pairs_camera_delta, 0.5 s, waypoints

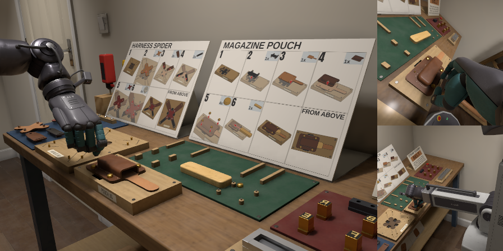R -207 64 733, 6 96 29, 71 16 -68, 8, tips 17 28 104, 18 67 105, 7 36 86, -9 32 78, -18 32 70. Base. Camera 306, -6 -96 -28

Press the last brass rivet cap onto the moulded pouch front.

position x=-17 y=+4 z=-11 grip=+1 thumb thumb_x=+0 thumb_y=+0 thumb_z=+0 index index_x=+0 index_y=+0 index_z=+0 middle middle_x=+0 middle_y=+0 middle_z=+0 ring ring_x=+0 ring_y=+0 ring_z=+0 little little_x=+0 little_y=+0 little_z=+1 | base forward=+18 left=+0 turn_left=+0.0
